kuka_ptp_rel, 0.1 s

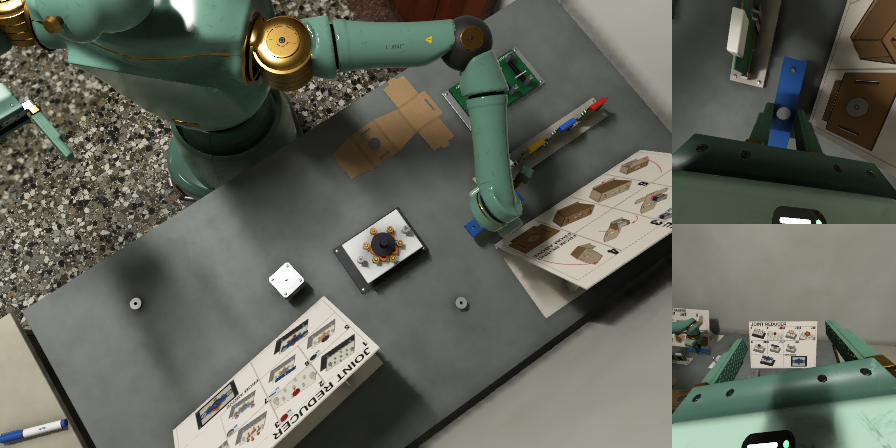R joints 111 44 -49 135 -131 70 20, 439 -32 520, 60 79 -14, 79 -57 22, 110. L joints 100 110 -104 92 -135 96 93, 236 703 67, -23 23 -95, 70 72 1, 29. Torso joints 204. Base. Camera 588 420 1241, -22 -4 -98, -18 98 0

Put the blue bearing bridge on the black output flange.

R: PTP_REL {A1 0.10, A2 -0.01, A3 0.03, A4 0.07, A5 -0.01, A6 0.09, A7 0.07}
L: PTP_REL {A1 -0.85, A2 -0.56, A3 2.85, A4 2.58, A5 -1.32, A6 3.72, A7 0.70}
L: GRIP(17.8)
